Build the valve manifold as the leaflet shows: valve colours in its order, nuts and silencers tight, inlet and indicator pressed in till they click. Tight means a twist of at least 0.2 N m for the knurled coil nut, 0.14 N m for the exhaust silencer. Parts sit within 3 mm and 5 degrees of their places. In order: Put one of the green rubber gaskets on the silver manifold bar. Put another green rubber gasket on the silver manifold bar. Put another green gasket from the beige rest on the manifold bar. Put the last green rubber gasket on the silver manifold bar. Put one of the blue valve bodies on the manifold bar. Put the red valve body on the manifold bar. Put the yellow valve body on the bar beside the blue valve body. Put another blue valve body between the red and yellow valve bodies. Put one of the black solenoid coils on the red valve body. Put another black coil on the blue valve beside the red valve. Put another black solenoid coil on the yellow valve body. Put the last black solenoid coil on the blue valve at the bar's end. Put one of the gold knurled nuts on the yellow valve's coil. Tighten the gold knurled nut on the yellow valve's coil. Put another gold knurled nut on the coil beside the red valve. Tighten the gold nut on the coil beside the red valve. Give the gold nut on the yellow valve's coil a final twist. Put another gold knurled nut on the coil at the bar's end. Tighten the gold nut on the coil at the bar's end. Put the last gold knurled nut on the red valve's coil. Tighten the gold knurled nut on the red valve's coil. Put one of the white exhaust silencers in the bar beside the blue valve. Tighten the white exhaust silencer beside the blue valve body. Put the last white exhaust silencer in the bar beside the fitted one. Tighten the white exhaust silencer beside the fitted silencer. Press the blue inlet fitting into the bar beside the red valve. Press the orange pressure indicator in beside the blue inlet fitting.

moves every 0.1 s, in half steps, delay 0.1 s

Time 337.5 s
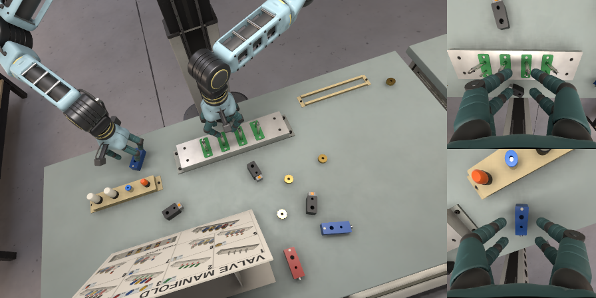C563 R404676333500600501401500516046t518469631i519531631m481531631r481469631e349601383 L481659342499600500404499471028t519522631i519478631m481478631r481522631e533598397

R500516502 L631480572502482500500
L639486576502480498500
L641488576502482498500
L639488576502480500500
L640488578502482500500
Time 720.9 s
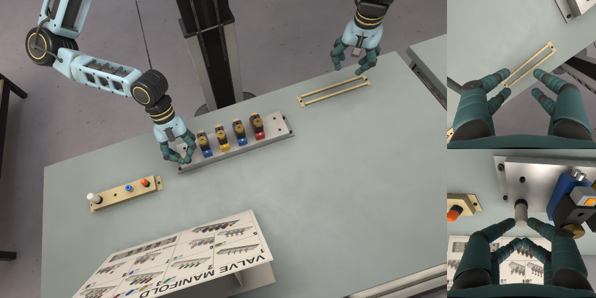C563 R449670325515590459594500533016t518483630i519516631m481506628r481493628e373613382 L568650377500600500410500543035t518526631i519474631m481474631r481526631e597575446

hold
R500500502500498500500t500506498i500489496m500497499r500503499
R500498502500488500500t500502500i500496499m500499500r500501500
R502498504500452500500t500499500i500501500m500501500r500499500
R506496506500412500500t500497500i500503500m500503500r500497500
R506500508500380500500t500496500i500505500m500505500r500495500
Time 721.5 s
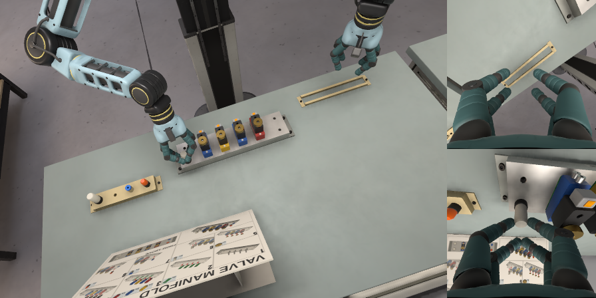C563 R450670325518590461591500541018t518482631i519517631m481507628r481493628e372612382 L568650377500600500410500543035t518526631i519474631m481474631r481526631e597575446

R506502508500366500500t500492500i500507500m500513502r500488502
R502506510500360498500m500513502r500487502
R502506510500366498500t500498500m500511502r500489502
R502502508500404496500m500507501
R502500506500448496500m500504501r500496501
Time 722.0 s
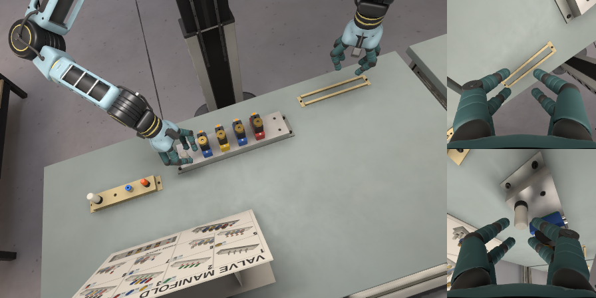C563 R451671327540591487530500595033t518474631i519524631m481519630r481481630e370606379 L568650377500600500410500543035t518526631i519474631m481474631r481526631e597575446

hold
hold
hold
R498498502500500502500
R496498502
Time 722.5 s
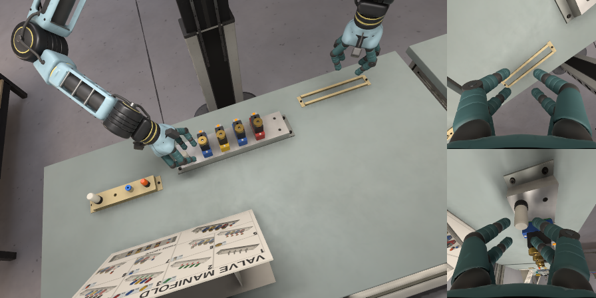C563 R452671328544590501498500600033t518475631i519524631m481524631r481476631e372606378 L568650377500600500410500543035t518526631i519474631m481474631r481526631e597575446

R498498502498500502500
R498500502
hold
hold
hold
